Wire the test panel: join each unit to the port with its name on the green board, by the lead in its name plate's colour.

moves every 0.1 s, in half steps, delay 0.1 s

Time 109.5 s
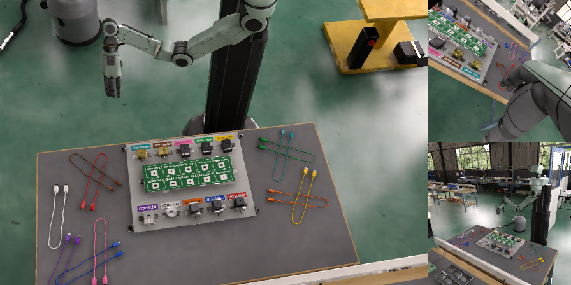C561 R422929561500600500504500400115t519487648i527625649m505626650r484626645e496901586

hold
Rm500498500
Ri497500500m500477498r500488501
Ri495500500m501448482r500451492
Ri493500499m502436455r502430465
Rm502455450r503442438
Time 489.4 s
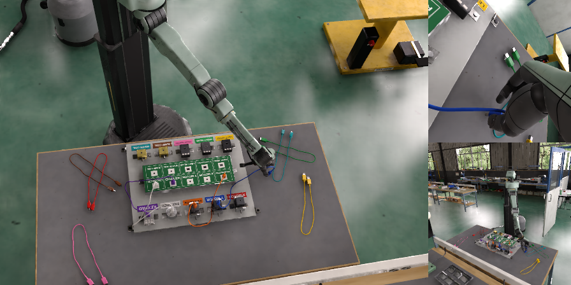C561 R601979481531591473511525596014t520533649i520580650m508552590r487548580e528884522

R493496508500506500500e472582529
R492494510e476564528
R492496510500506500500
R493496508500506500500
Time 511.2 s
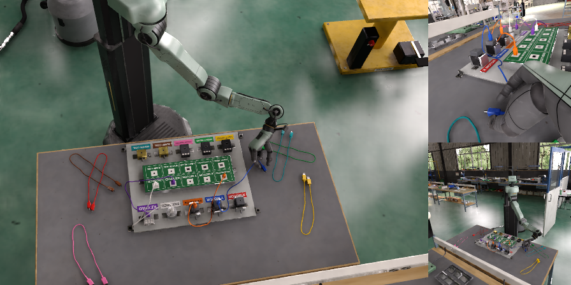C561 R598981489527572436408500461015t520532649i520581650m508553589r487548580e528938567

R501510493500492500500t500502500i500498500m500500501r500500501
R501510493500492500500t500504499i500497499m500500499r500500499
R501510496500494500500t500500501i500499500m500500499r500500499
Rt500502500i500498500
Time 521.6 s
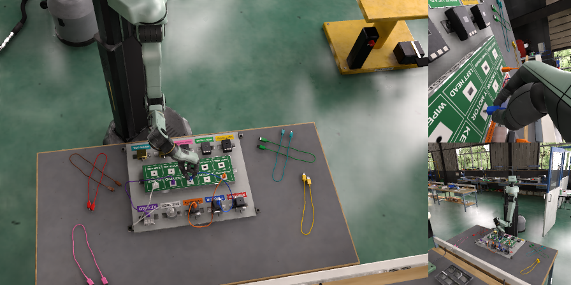C561 R511969465513584447598496518000t516543649i523569651m508554575r487551567e464963558

hold
R497508497
R499510496
R496510496
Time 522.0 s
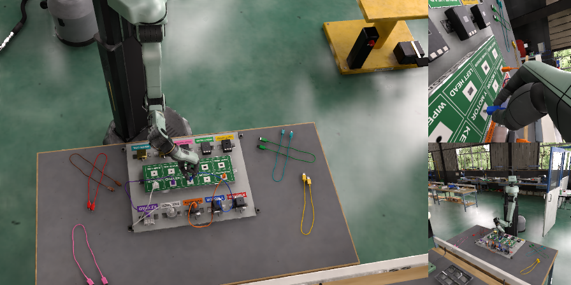C561 R511969464514583447598496518000t515543649i523569651m508554575r487551567e464963558

R494510500t508518494
R496512501
R499512501
R500512500
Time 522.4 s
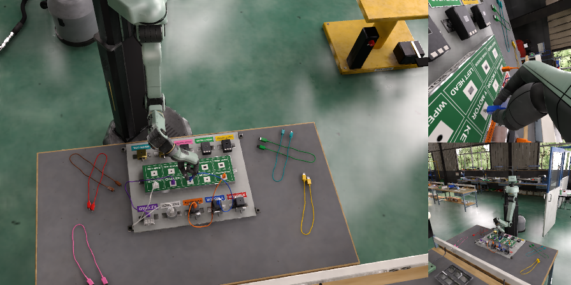C561 R510969464514583447598495518000t515544648i523570651m508554575r487551567e463963558

R500512497
Rt509517495
R496512499
hold
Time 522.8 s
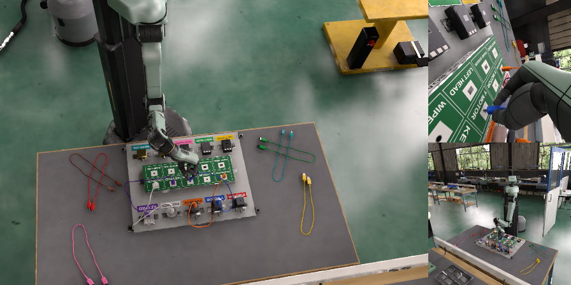C561 R511969464514583446598495518000t515544648i523570651m508554575r487551567e464963558

hold
Rt510517495
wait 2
R499506499
R499500499
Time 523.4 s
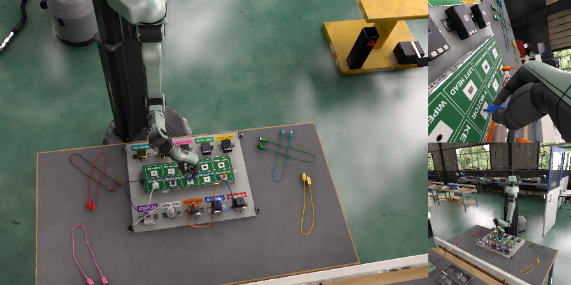C561 R510969464514583446598495518000t516544648i523570651m508554575r487551567e463963558

R499494499
R500490500
R501486501t507517495i501483493
R501484501t504512497i500488496
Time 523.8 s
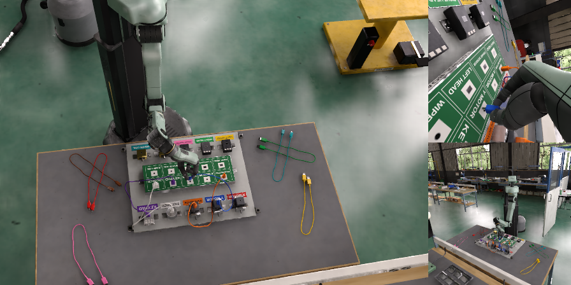C561 R510968464513584447598496518000t520542649i523569651m508554575r487551567e464963557

Rt502510497i500490496
hold
Ri502490497
R500498500
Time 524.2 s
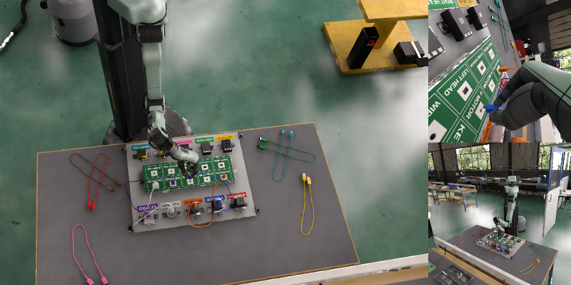C561 R510966464513584447598496518001t520541649i521569650m508554575r487551567e464963556

hold
R501502501493500504500
R503508500483500508500
R504510501480500511500t501510497
